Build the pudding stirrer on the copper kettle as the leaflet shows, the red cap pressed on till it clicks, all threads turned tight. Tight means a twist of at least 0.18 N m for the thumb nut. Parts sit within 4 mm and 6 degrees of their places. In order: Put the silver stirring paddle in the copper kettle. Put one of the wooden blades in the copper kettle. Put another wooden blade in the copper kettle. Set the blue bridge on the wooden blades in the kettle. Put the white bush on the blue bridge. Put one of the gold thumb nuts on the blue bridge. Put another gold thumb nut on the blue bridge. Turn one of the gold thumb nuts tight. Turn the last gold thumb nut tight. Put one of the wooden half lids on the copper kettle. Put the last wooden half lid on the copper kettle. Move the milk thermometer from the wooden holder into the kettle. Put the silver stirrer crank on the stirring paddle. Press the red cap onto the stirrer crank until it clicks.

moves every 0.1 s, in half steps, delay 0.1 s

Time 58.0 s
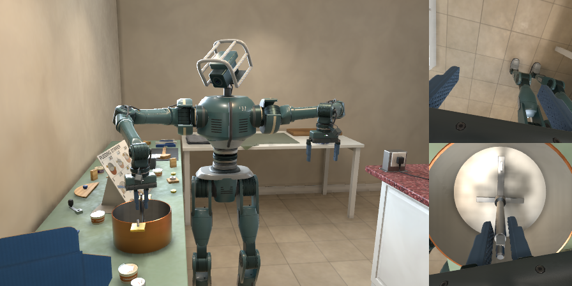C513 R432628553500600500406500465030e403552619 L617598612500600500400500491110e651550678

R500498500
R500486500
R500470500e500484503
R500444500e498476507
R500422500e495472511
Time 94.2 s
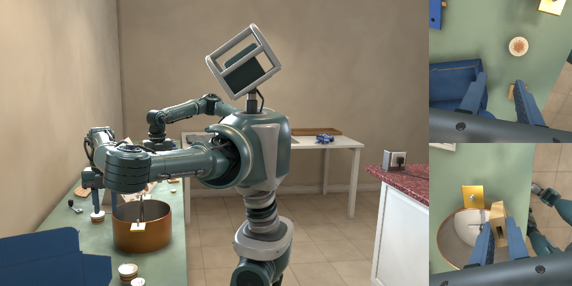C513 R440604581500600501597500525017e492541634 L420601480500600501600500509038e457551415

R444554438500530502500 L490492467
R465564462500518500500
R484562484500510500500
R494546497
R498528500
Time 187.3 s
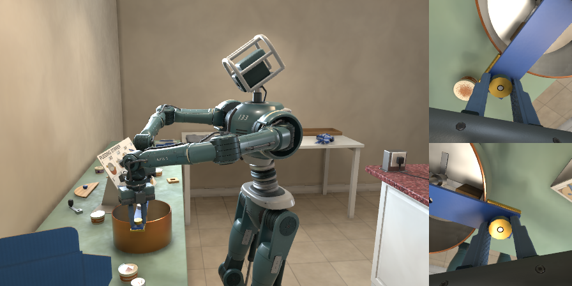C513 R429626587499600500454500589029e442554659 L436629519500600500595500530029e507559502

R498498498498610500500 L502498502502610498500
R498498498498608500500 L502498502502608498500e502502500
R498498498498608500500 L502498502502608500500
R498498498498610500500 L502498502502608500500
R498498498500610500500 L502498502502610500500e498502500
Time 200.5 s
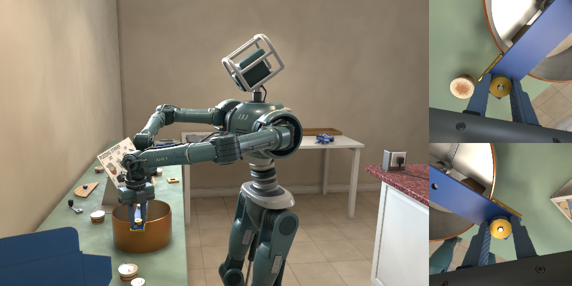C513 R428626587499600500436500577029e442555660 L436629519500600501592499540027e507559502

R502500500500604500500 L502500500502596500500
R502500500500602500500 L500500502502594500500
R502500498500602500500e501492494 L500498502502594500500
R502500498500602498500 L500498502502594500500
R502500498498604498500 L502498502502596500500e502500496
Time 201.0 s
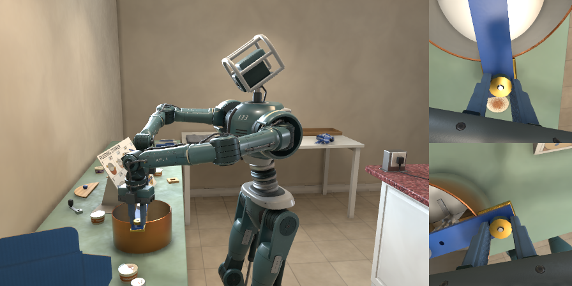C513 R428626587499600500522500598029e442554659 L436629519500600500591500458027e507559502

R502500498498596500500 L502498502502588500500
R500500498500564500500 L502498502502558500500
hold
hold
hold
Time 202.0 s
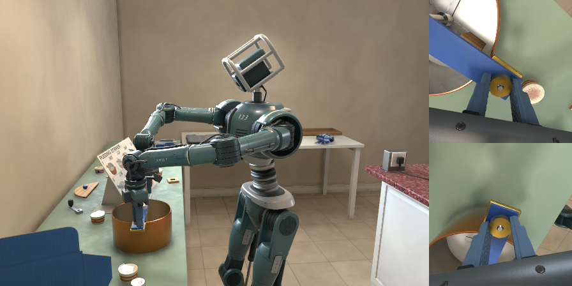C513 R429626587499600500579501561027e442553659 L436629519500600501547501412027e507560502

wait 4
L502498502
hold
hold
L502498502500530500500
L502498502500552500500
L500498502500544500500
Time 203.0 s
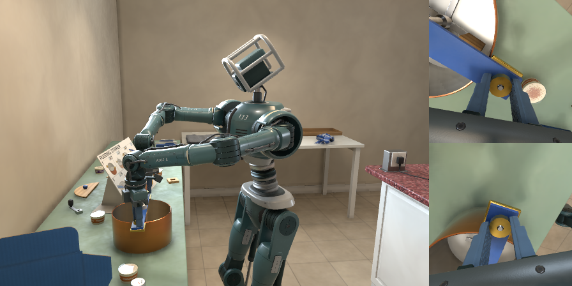C513 R429626587499600500579501561027e442553659 L436629520501600501535501406028e508560502

hold
hold
hold
R500500500500502500522 L500498502500504502520
hold
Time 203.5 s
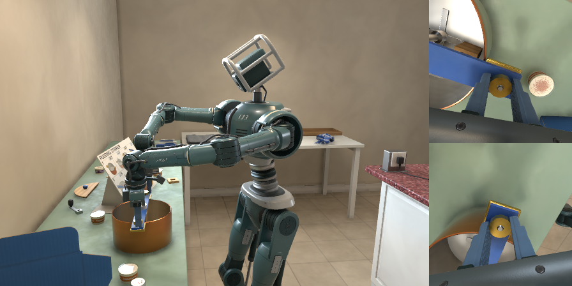C513 R429626587499600500580501561027e442553659 L436629520500600501523500403029e508560502

hold
L500500498
hold
hold
hold
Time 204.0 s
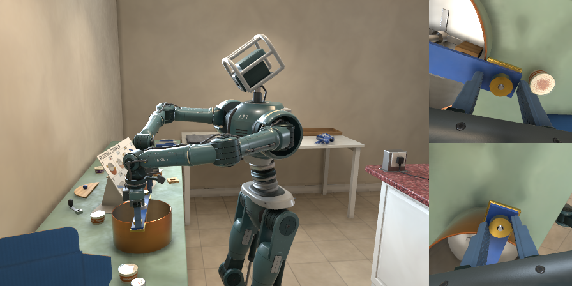C513 R428626587499600500580501560040e442553659 L436628520500600501522501402048e508560502

hold
hold
hold
R500492500 L500494500
R500480500 L500484500
R502460502500496500500 L502462500
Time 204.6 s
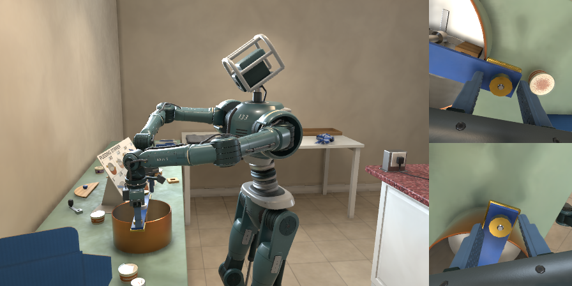C513 R428624587499600500580501560049e442552659 L436627520500600500522500402048e508559502

R503440508500490500500 L506440499502498500500e509466493
R509440523500472500500 L529432491500490500500
R519460547500448500500 L567444482500480500500
R527482564500428500500 L596460471500472498500
R530492570500418498500e506494571 L609470469500468500500
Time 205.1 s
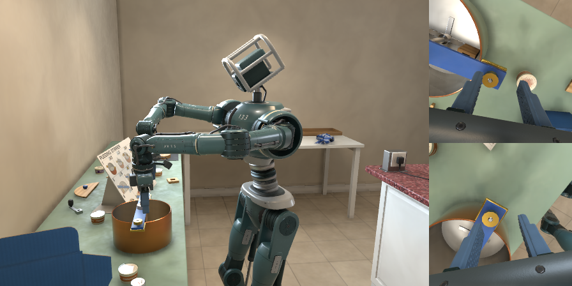C513 R432613596499600499555501583049e443546669 L448613516500600501534501406048e519552493

R528494570500416498500e509494572 L611474469500466500500
R528496570500416500500e512498570 L613476467500466498500
R530496572500416500500e515502572 L611474467500466498500
R530496572500416500500e519504575 L611474469498466498500
R528496570500418500500e522506571 L611476469498466498500
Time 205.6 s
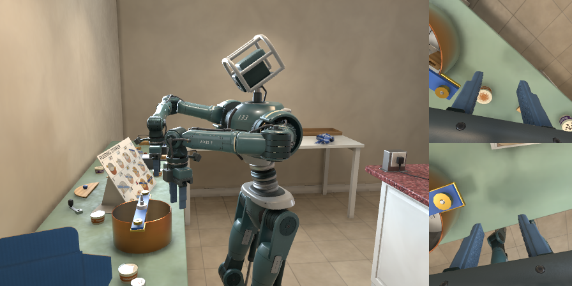C513 R439612614499600499483501599049e447546689 L476606508499600500560500420048e547551483

R526496568500418500500e524506565 L611476469500468498500
R525496563502426498500 L602478470500470500500
R522496553502436498500 L588480474500474500500
R518498538500452500500 L565486482500480498500
R511500526500468500500 L542490487500486498500
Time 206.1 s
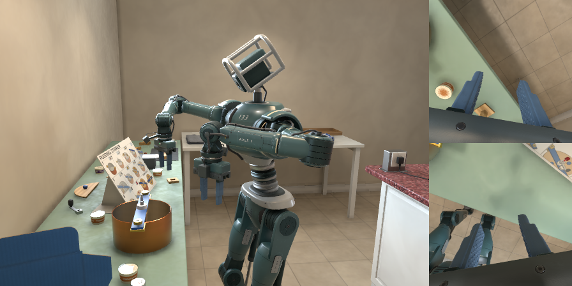C513 R446611629500600500430500571049e453548703 L500600502499600500578501437048e572555482

R504500515500484500500 L523496493500492498500
L510498497
hold
hold
hold
hold
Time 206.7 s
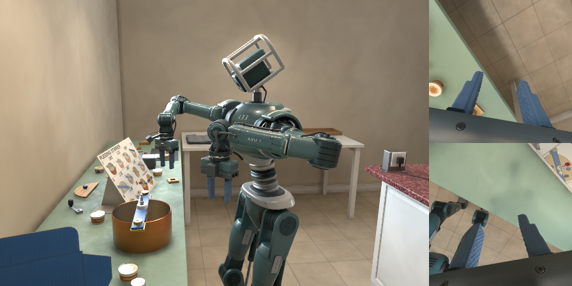C513 R446611631500600500425500566049e454548705 L503600501500600500580500440048e575556482

hold
L498502498
hold
L500502500
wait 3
B500498500
B500493500
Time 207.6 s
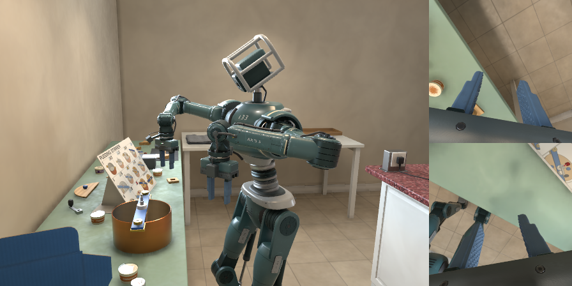C513 R446611631500600500425500566049e454548705 L503600501500600500580500440048e575556483

R500500502 B501488500
B501483501
B502479501
B502475501
B502472501
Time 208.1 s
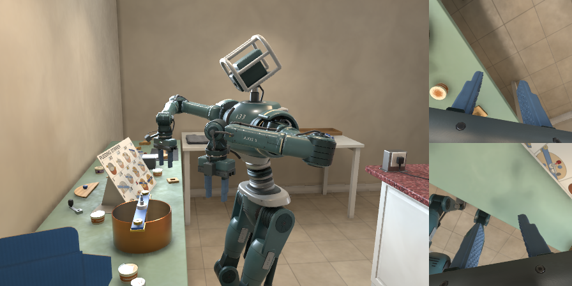C513 R443611638500600500425500566049e450548714 L500600507500600500580500440048e572556491

B502469501
B502466501
B502464501
B502462501
B503461501
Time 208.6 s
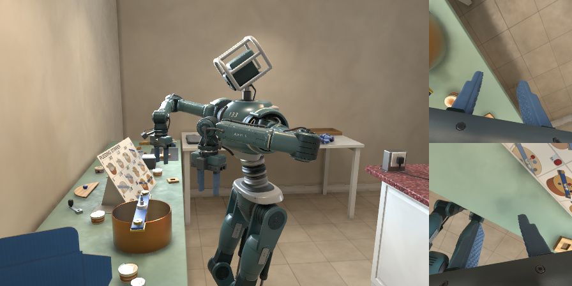C513 R435611653500600500424500566049e442548730 L493600523500600500580500440048e565556507

B503461501
B503461501
B502462501
B502464501
B502466501
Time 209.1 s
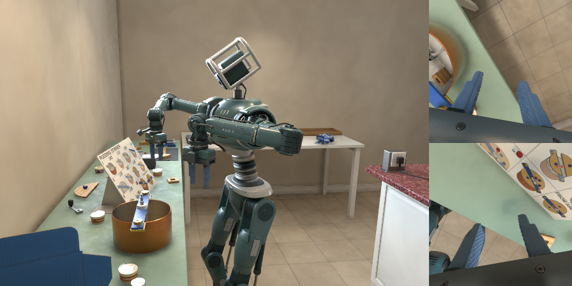C513 R427611671500600500424500565049e433548747 L485600541500600500581500441048e557556526

B503468501
B502471501
B502475501
B501479501
B501484500
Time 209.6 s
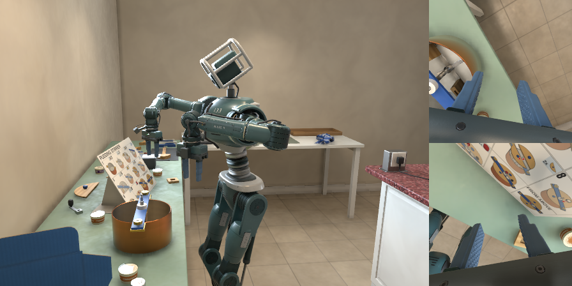C513 R420611685500600500424500565049e426548760 L479600555500600500581500441048e551556539

B501488500
B501493500
hold
hold
R495488505
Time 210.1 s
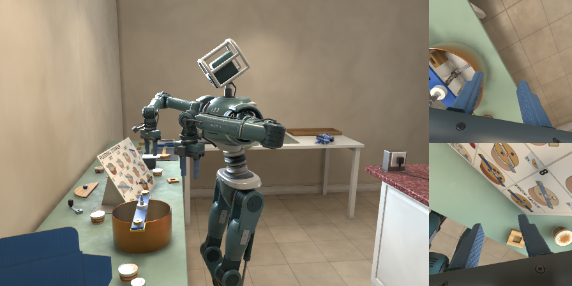C513 R418611688500600500424500565049e425548763 L477600559500600500581500441048e549556542

R488476515
R476452529
R466432542
R454418554
R445418565
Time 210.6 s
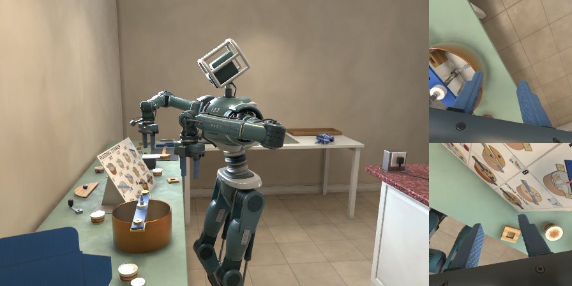C513 R413600695500600499424500565049e430546770 L477600559500600500581500441048e549556542

R433436580
R423458591
R418480598e528506532
R418496598
R420514596
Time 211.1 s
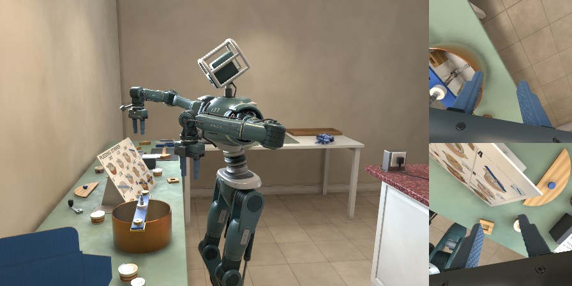C513 R394587718500600499424501565049e437547779 L477600559500600500581500441048e549556542

R425534591
R438568574
R454600554
R466620540
R474624531502500502500
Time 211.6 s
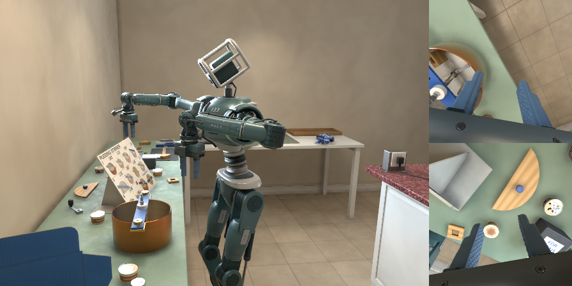C513 R378606738501600499424501565049e439553781 L477600559500600500581500441048e549556542

R478626527e493524495
R481624524e489520490
R483614520
R488600515
R493572509
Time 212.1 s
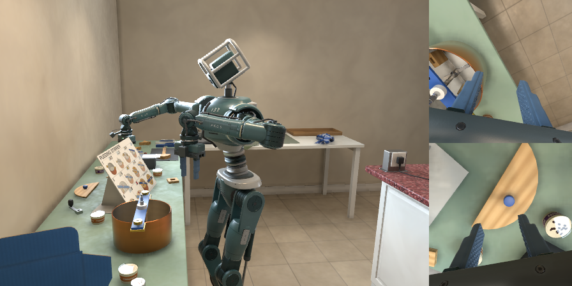C513 R373634743500600500424500565049e436560778 L477600559500600500581500441048e549556542

R497544504
R500518500
R500506498
hold
hold
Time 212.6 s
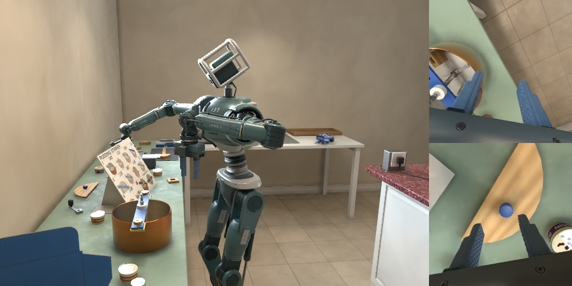C513 R372642744500600500424500565049e435562777 L477600559500600500581500441048e549556542

R496508503
R491516507500502500500
R489528507
R493536505500502500500
R496540503
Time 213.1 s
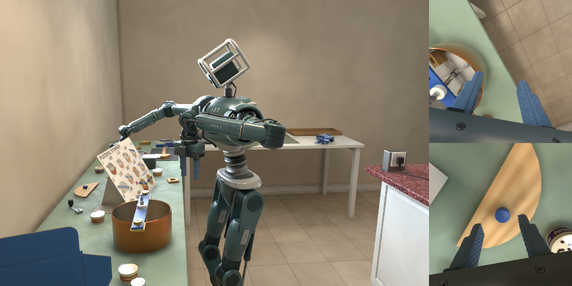C513 R371647745500600500425500566049e433563775 L477600559500600500581500441048e549556542

R500536502
R500530500
R500524500
R500514500
R500506500
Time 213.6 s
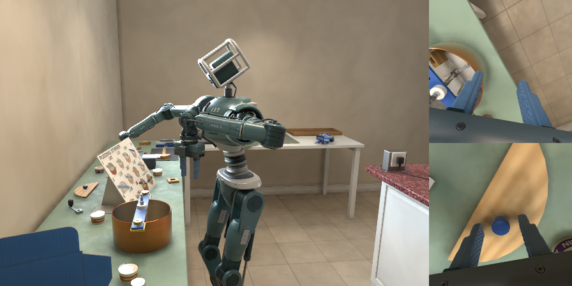C513 R370655745500600500425500566049e432566773 L477600559500600500581500441048e549556542

hold
hold
R500500500500500500460
R500500500500500500460
R500500500500500500460
R500500500500500500463
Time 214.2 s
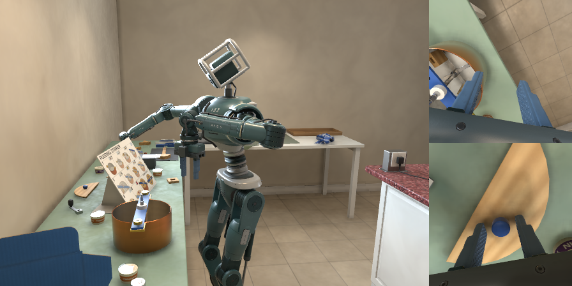C513 R370655745500600500425500566032e432566773 L477600559500600500581500441048e549556542

hold
hold
R500498500
R500486500
R500470500
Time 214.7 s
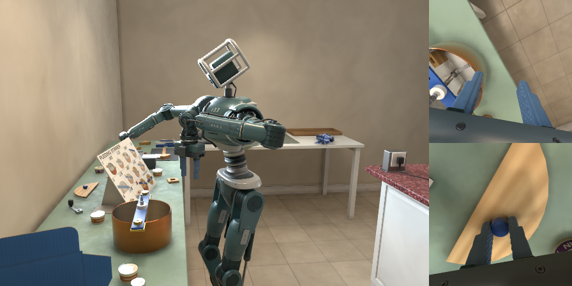C513 R370654745500600500425500566023e432566773 L477600559500600500581500441048e549556542

R500444500
R500422500
R498404498500498500500e514466518
R499396496500494500500e512464514 Le500496502
R497388492500490500500
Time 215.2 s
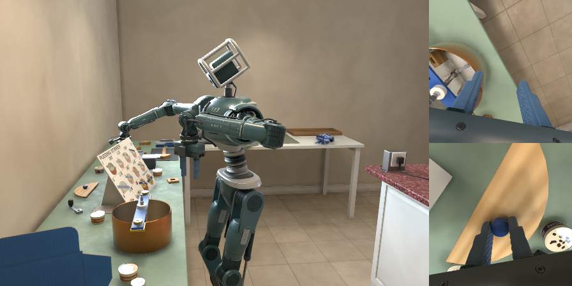C513 R370634745499600500424500565023e435559778 L477600559500600500581500441048e549555542

R497386490500488500500
R496380487500484500500
R496380487500480500500
R494378483500478500500
R494380483500480498500
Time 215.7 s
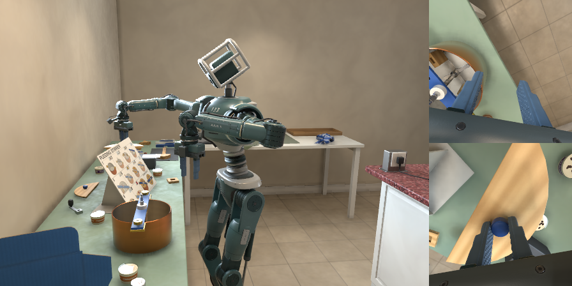C513 R369603742499600500415499552023e436552778 L477600559500600500581500441048e549555542

R494390485500482498500e487462478
R496408487500484500500e491464481
R497436492500488500500
R499460496500494500500
R498482498
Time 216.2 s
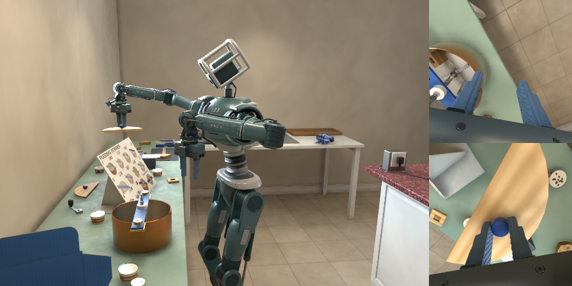C513 R369582739500600500409500541023e433545773 L477600559500600500581500441048e549555542

hold
hold
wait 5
R500500500 B500499502
B500499507
R500500500500498500500 B499499515
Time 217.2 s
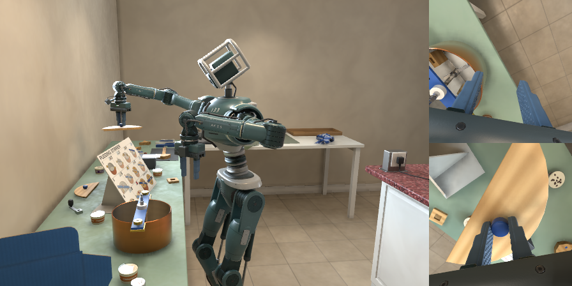C513 R368581738500600500409500541023e432544773 L478600559500600500581500442048e550555542

B499498523
B499497532
B499496540
B498496547
B498496553
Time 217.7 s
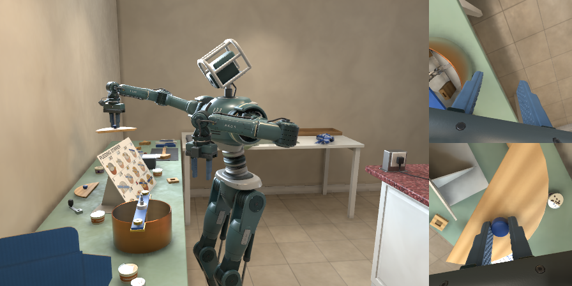C513 R361581720500600500404500529023e421544763 L492600556500600500588500452048e566555548

B497495560
B497494566
B497494571
B498494575
B497493579
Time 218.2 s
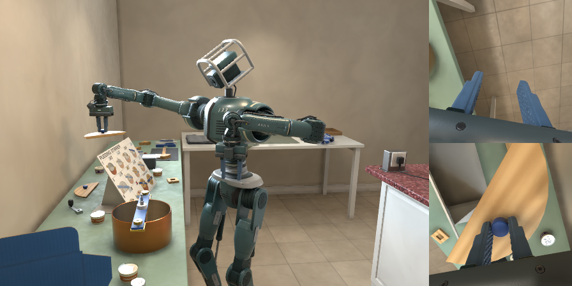C513 R356581683500600500400500505023e403544739 L522600555500600500597500474048e596555565

B497493582
B497493585
B497493586
B497492587
B497492587
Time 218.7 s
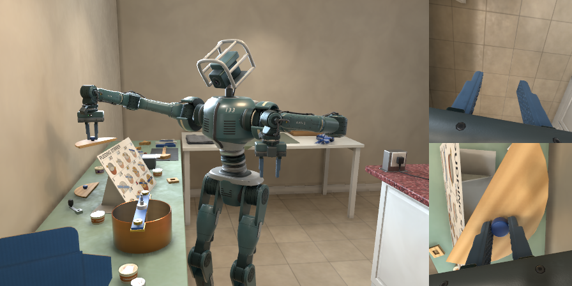C513 R361581636500600500403500474023e390544703 L559600564500600500600500505048e626555596

B497492586
B496493584
B497493582
B497494579
B497494574
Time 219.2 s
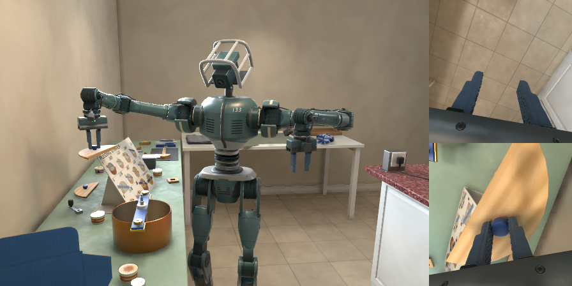C513 R380581593500600500416500446023e387544666 L590600584500600500594500535048e645555635

B497494570
B498494565
B498495559
B498496552
B498496545
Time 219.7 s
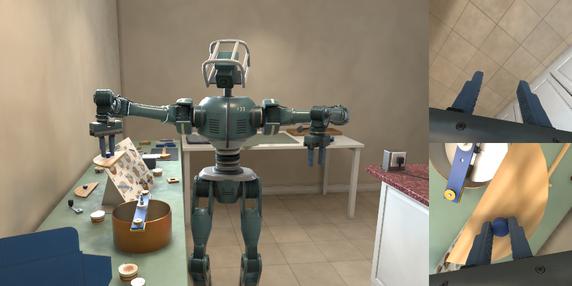C513 R403581565500600500430500429023e393544638 L609600604500600500583500555048e651555666

B498496537
B499497530
B499498522
B500499514
hold
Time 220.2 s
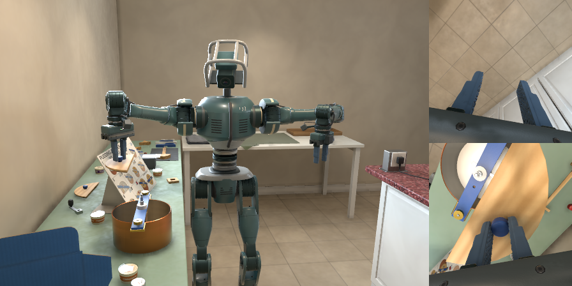C513 R414581555500600500437500422023e397544626 L616600614500600500578500563048e651555680

hold
hold
R502512500 B500500501
R502528498
R502550496
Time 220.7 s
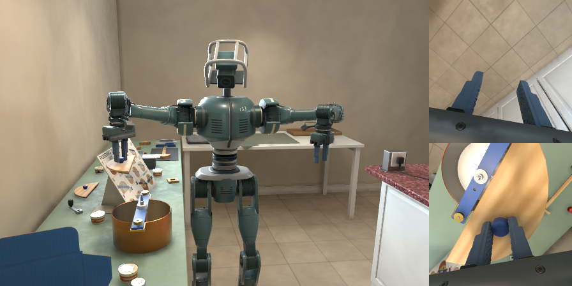C513 R415584555500600500438500422023e397545626 L616600615500600500577500563048e651555680

R503566496500502500500
R505574495
R505576495
R503576494500502500500
R503574494
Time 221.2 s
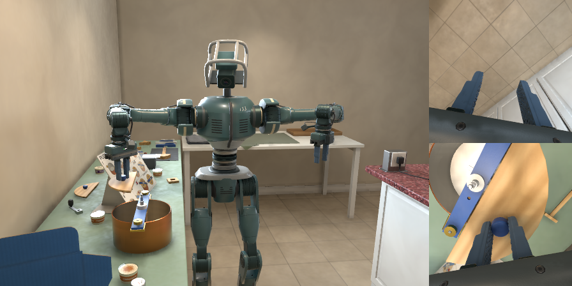C513 R416603553500600500437500423023e397551626 L616600615500600500577500563048e651555680

R505574493
R505570495
R503556496500502498500
R502538498
R502518500
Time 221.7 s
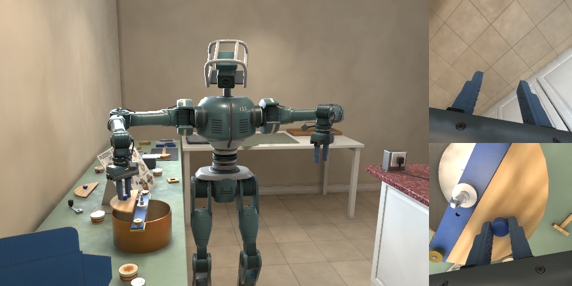C513 R417619552501600500436500423023e397556624 L616600615500600500577500563048e651555680

R500506500
hold
R500498500
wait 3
R502496500
hold
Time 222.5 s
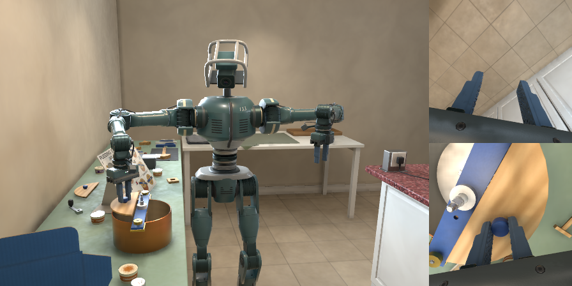C513 R417619552501600500436500423023e397556624 L616600615500600500577500563048e651555680

hold
hold
R498508500e502494498
R498516500500498502500
R498518500
R500516500
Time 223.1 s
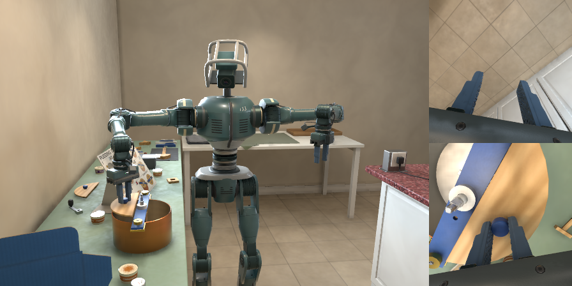C513 R417621552500600500436500423023e398556623 L616600615500600500577500563048e651555680

R500516500
R500516500
R500514500
R500512500
hold
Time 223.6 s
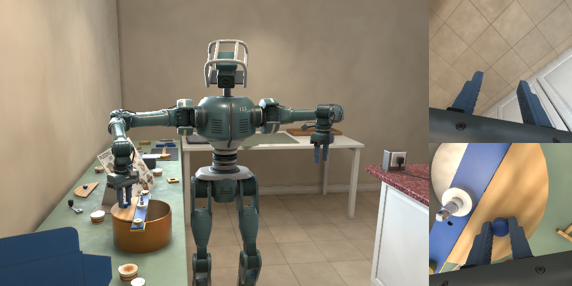C513 R417625552500600500436500423023e398557623 L616600615500600500577500563048e651555680

hold
hold
R500500500498500500520
hold
hold
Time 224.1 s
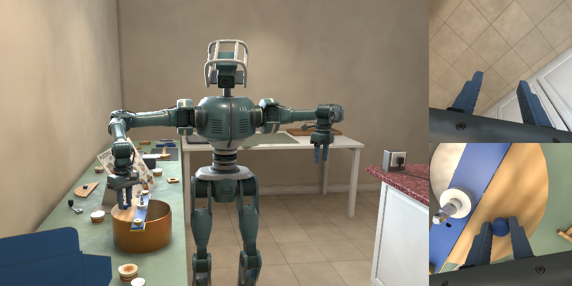C513 R417626552500600499436499423033e398557623 L616600615500600500577500563048e651555680

hold
R500494500
R500484500
R500464500
R500442500
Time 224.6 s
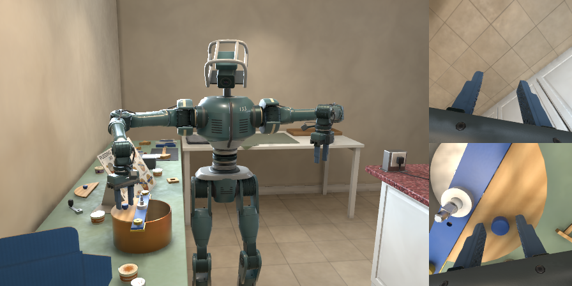C513 R417624552500600499436499423043e397556624 L616600615500600500577500563048e651555680

R500420500500496500500
R500408500502490500500
R502402500502478500500
R502402498502464500500
R500410500500456500500
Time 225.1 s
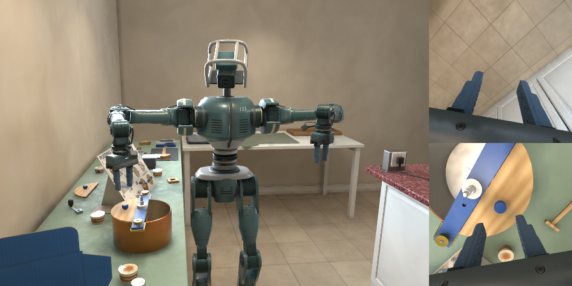C513 R417602552500600500445500416043e398550624 L616600615500600500577500563048e651555680

R500426500500460500500
R500448500500468500500e507476495
R500466498500478500500
R500482500500488502500
hold
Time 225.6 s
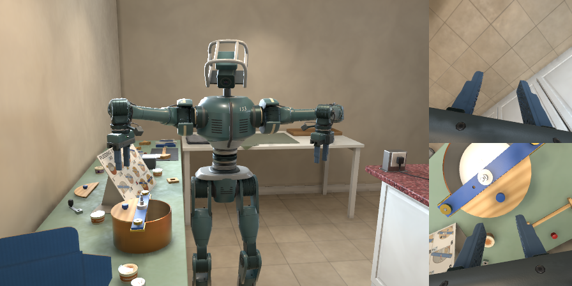C513 R417587552500600499472500404043e399545624 L616600615500600500577500563048e651555680

hold
hold
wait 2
R498502500
hold
hold
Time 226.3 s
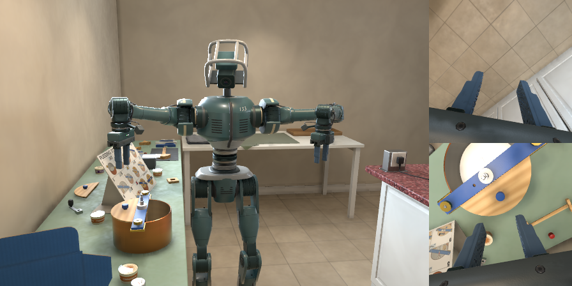C513 R417586552499600500473499404043e399545624 L616600615500600500577500563048e651555680

hold
E498500
E481500
E453500
E424500
E410500
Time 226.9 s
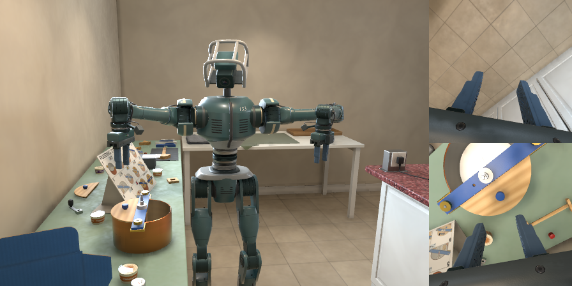C513 R417587552499600500472499404043e399545624 L616600615500600500577500563048e651555680

E418500
E446500
hold
hold
hold
